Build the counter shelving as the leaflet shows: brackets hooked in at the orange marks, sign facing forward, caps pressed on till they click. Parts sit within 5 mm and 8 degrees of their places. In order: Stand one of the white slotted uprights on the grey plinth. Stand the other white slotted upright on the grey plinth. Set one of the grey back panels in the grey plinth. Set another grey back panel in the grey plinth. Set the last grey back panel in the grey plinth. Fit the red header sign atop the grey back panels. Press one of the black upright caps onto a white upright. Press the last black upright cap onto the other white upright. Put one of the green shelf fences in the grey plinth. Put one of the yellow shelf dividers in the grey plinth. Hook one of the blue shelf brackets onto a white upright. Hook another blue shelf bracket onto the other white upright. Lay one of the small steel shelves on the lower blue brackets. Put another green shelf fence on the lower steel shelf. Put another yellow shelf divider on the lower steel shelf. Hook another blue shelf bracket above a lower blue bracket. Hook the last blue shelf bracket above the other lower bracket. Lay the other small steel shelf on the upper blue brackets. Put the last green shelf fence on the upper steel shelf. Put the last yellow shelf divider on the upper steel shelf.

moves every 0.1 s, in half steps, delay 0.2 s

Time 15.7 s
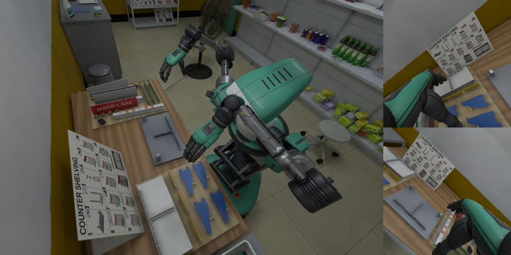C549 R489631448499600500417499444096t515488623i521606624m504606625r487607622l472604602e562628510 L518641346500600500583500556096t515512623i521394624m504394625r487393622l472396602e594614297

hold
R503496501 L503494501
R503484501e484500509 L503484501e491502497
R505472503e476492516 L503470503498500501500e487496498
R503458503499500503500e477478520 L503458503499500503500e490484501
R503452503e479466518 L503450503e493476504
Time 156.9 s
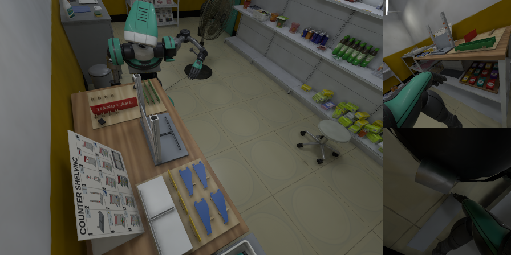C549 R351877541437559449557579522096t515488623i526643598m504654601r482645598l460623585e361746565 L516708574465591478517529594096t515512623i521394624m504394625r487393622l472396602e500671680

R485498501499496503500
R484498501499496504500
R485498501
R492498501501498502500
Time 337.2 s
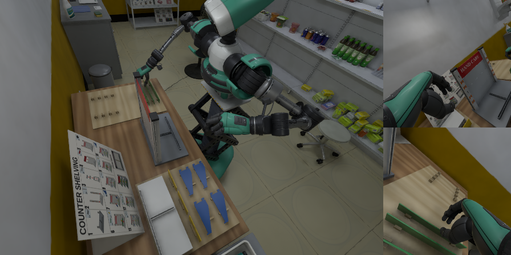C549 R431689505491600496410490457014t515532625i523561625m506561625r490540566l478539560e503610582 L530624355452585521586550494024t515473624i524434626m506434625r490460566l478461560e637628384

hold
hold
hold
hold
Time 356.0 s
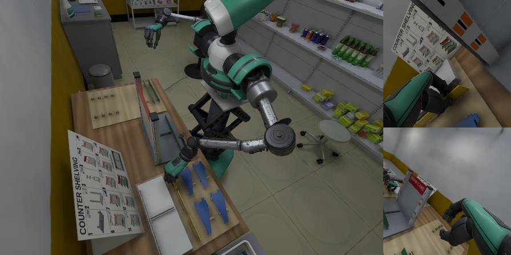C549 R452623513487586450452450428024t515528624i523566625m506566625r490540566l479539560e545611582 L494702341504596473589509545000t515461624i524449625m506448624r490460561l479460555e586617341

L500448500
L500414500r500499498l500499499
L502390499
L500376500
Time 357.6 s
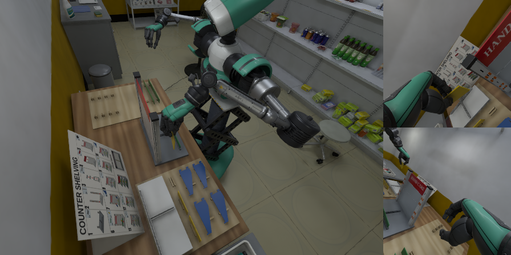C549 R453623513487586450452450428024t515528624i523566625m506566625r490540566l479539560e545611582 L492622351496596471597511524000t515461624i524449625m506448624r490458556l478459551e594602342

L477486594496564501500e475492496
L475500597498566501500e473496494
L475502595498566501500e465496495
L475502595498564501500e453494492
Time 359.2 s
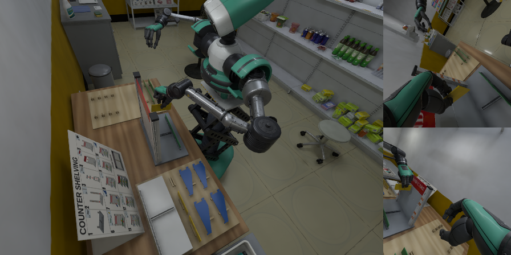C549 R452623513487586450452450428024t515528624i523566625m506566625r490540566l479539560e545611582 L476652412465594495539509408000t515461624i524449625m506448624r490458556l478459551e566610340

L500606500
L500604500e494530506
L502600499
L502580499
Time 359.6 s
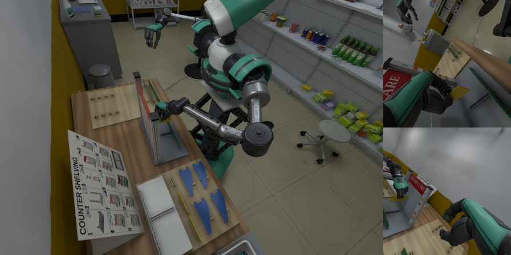C549 R453623513487586450452450428024t515528624i523566625m506566625r490540566l479539560e545611582 L476675412465594495539510408000t515461624i524449625m506448624r490458556l478459551e565619341

L502558499
L500528500
L500510500
hold
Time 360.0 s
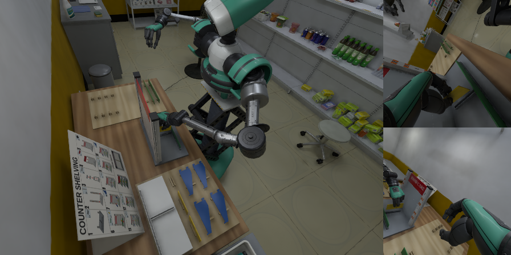C549 R452623513487586450452450428024t515528624i523566625m506566625r490540566l479539560e545611582 L476692412465594495539510408000t515461624i524449625m506448624r490458556l478459551e564624343

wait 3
L499498498
hold
L499498498
hold
hold
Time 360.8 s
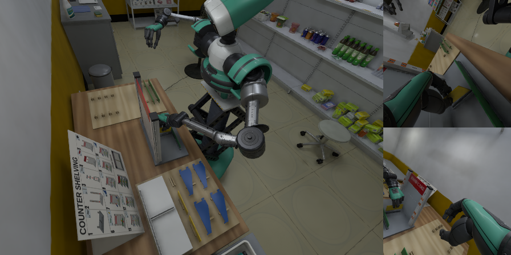C549 R452623513487586450452450428024t515528624i523566625m506566625r490540566l479539560e545611582 L476693412465594495539510408000t515461624i524449625m506448624r490458556l478459551e564625343

L501502502497496499500
L501504504497494497500
L502506506496494495500
L499504504496494495500
hold
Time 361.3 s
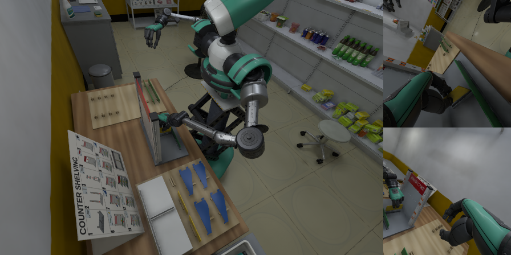C549 R452623513487586450452450428024t515528624i523566625m506566625r490540566l479539560e545611582 L476693412467594493541508409000t515461624i524449625m506448624r490458556l478459551e563625343

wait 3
L502500499
L503500501
hold
hold
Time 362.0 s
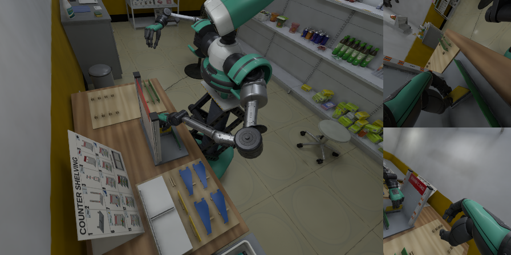C549 R452623513487586450452450428024t515528624i523566625m506566625r490540566l479539560e545611582 L476694413468594491543506410000t515461624i524449625m506448624r490458556l478459551e562626343

L500500500
hold
L500502500
L500508500
L500514500
L503514501
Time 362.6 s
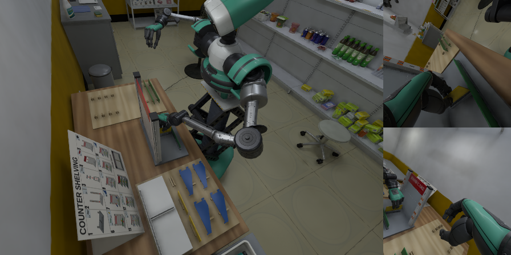C549 R452623513487586450452450428024t515528624i523566625m506566625r490540566l479539560e545611582 L476694413468594491543506410000t515461624i524449625m506448624r490458556l478459551e562626343

L503512501
L505508503501500497500
L505504503503500495500
L500504500504500492500
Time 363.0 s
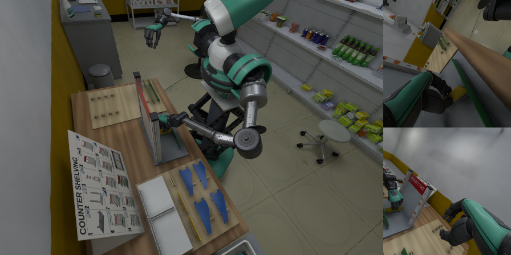C549 R452623513487586450452450428024t515528624i523566625m506566625r490540566l479539560e545611582 L476697413469595491543506410000t515461624i524449625m506448624r490458556l478459551e562627344

L497508499505500490500
L495512497505500490500
L495514497
L497508499501500497500
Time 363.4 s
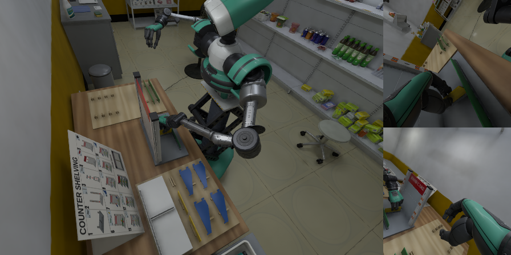C549 R452623513487586450452450428024t515528624i523566625m506566625r490540566l479539560e545611582 L477699413474596494544506410000t515461624i524449625m506448624r490458556l478459551e561627344

L500502500
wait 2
Lt501492497i498505498m500504498
Lt499500500i500501500m500501500
Lt500501500i500499500m500499500
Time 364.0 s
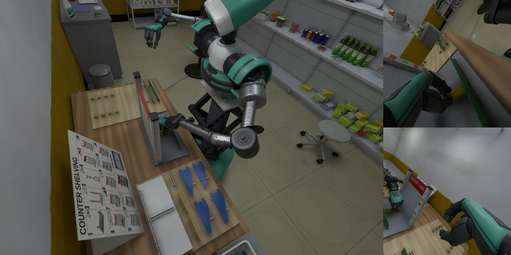C549 R453623513487586450452450428024t515528624i523566625m506566625r490540566l479539560e545611582 L476700413476597495544506410000t515461624i524449625m506448624r490458556l478459551e559628344

Lt500501500i500498500m500498500
Lt500501500i500497500m500497500
Lt500502500i500497500m500497500
L500500500t501508500i500489500m500491500r500500503l500500502
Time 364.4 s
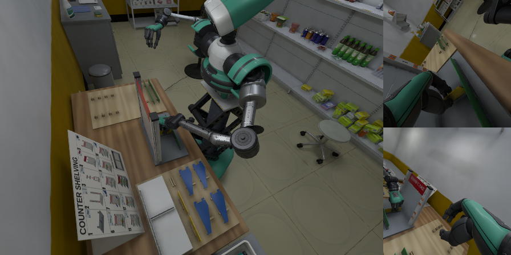C549 R453623513487586450452450428024t515528624i523566625m506566625r490540566l479539560e545611582 L476700413476597495544506410002t514464624i524448625m506447624r490458556l478459551e559628344

Lt501509500i500488500m500490501r500501504l500501503
Lt501506500m500492501r501503505l501502506
Lm500496501r500501505
Lm500498500r500500504l500500503
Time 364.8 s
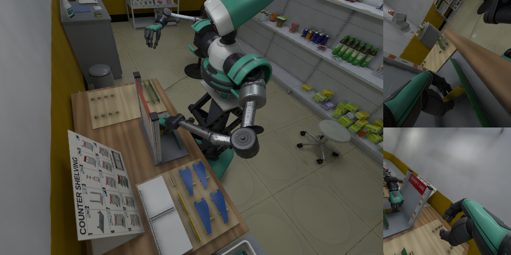C549 R452623513487586450452450428024t515528624i523566625m506566625r490540566l479539560e545611582 L476700413476597495544506410017t515470624i524438625m506438625r490458559l478459553e559628344

Lr500499503l500500502
Lr500500502
Lr500500502
Ll501500501
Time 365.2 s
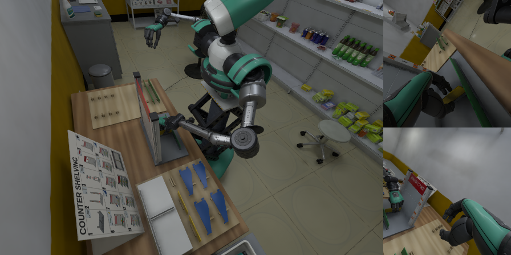C549 R452623513487586450452450428024t515528624i523566625m506566625r490540566l479539560e545611582 L476700413476597495544506410024t515472624i524434625m506434625r490460564l478460558e559628344

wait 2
L500478500
L500456500
L500448500
L500456500e502478493
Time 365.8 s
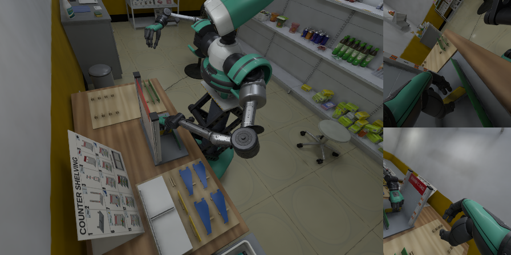C549 R452623513487586450452450428024t515528624i523566625m506566625r490540566l479539560e545611582 L476698413476597495544506410024t515472624i524434625m506434625r490460566l479461559e560627344

L501474502
hold
hold
hold
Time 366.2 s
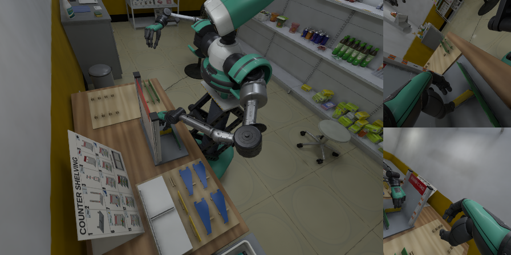C549 R453623513487586450452450428024t515528624i523566625m506566625r490540566l479539560e545611582 L476690413476597495544506410024t515472624i524434625m506434625r490460566l479461559e560623343

Lt500501500i500498500m500501500
L500498500t499510502i498488503m499507496
Lt499523502i497475502m499519478
Lt500533499i495469499m500520462
Lt501530497i495473496m500514461
Li496485496m500503477
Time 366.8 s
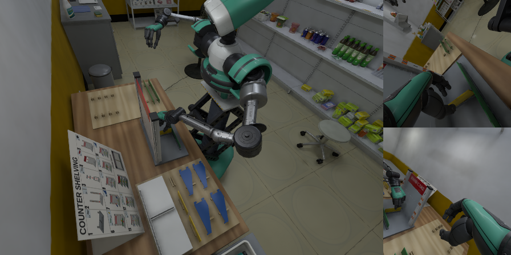C549 R452623513487586450452450428024t515528624i523566625m506566625r490540566l479539560e545611582 L476690413476597495544506410036t514483626i523421628m506444618r490460566l479461559e560623343

Lt500508498i496494498m501500487
hold
hold
hold
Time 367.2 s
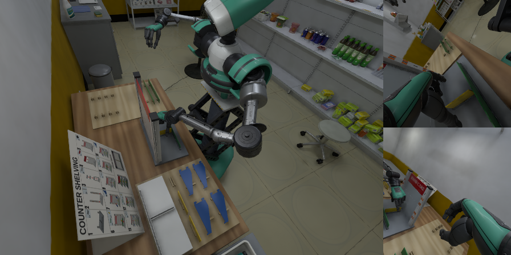C549 R452623513487586450452450428024t515528624i523566625m506566625r490540566l479539560e545611582 L476690413476597495544506410071t515512623i517395624m505456578r490460566l479461559e560623343

L500482500t500495501i499505501
L500464500t500489502i499511502
L500444500t500487501i500511501
L502438499t500488499i500513496
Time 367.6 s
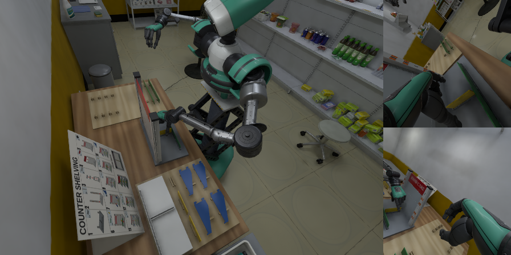C549 R452623513487586450452450428024t515528624i523566625m506566625r490540566l479539560e545611582 L476688413476597495544506410067t515509624i515398625m506456575r490460566l479461559e560623343

L500444500t500490493i500511491
L500460500t500489486i500509489
L500480500t500496493
L500492500t500498494i500503493
